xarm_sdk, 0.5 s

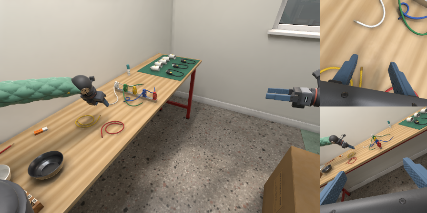R 859 -89 1066, 10 97 -20, 96 -15 -24, 110. L 661 697 885, 50 14 -85, 27 -96 0, 60. Camera 139 45 1407, 72 38 -58, 46 -89 0
right.set_servo_cartesian([859.3, -89.4, 1065.9, -130.5, -72.0, 33.2])
right.set_gripper_position(850)
left.set_servo_cartesian([660.6, 696.8, 884.8, -179.7, -31.4, 15.5])
left.set_gripper_position(461)

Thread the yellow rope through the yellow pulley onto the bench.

right.set_servo_cartesian([858.9, -89.6, 1066.2, -130.4, -72.0, 33.1])
left.set_servo_cartesian([577.4, 688.0, 865.3, -179.6, -28.6, 16.1])
